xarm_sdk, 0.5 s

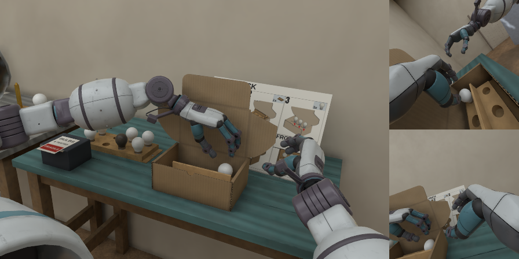R 816 -258 173, 52 75 -41, 83 -32 46, 60, tips 21 18 153, 30 98 155, 6 98 154. L 857 -81 124, 23 -37 -90, -9 91 -40, 42, tips 21 -27 153, 34 -89 155, 9 -89 154. Base. Camera 23 -446 561, 81 45 -38, 49 -87 3
right.set_servo_cartesian([815.8, -257.9, 172.7, 131.9, -51.6, 110.2])
right.set_gripper_position(427)
right.move_thumb(21.4, 17.7, 153.1)
right.move_index(29.8, 97.9, 154.6)
right.move_middle(5.8, 97.8, 154.2)
left.set_servo_cartesian([856.8, -80.6, 123.8, -156.1, 10.4, -170.1])
left.set_gripper_position(300)
left.move_thumb(21.2, -26.5, 153.1)
left.move_index(34.0, -89.1, 154.9)
left.move_middle(8.6, -88.6, 154.2)
base.move(0.0, 0.0, 0.0)

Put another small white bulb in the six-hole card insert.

right.set_servo_cartesian([815.7, -257.5, 172.4, 131.9, -51.6, 110.2])
right.set_gripper_position(426)
right.move_thumb(21.5, 17.4, 153.1)
right.move_index(29.8, 98.0, 154.6)
right.move_middle(5.8, 97.6, 154.1)
left.set_servo_cartesian([844.7, 30.2, 163.5, -165.1, 10.1, -166.8])
left.set_gripper_position(299)
left.move_thumb(21.9, -26.2, 153.1)
left.move_index(33.9, -88.8, 154.8)
left.move_middle(8.5, -88.0, 154.1)
base.move(-0.1, 0.0, 0.0)
